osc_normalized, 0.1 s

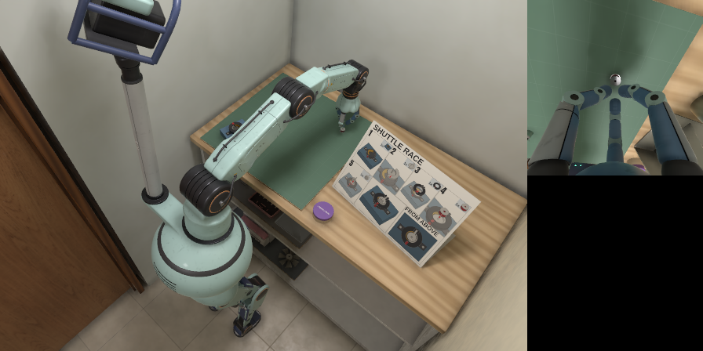R 670 -22 67, 0 0 -100, -25 -97 0, 13, tips 0 -14 147, 12 7 146, -13 7 146. Base. Camera -386 -577 1281, 43 40 -81, 69 -73 0

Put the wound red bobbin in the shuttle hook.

[0.005, 0.000, -0.015, 0.000, 0.000, 0.000, 0.65, 0.000, -0.031, 0.000, 0.025, 0.016, 0.000, -0.025, 0.016, 0.000, 0.000, 0.000, 0.000]
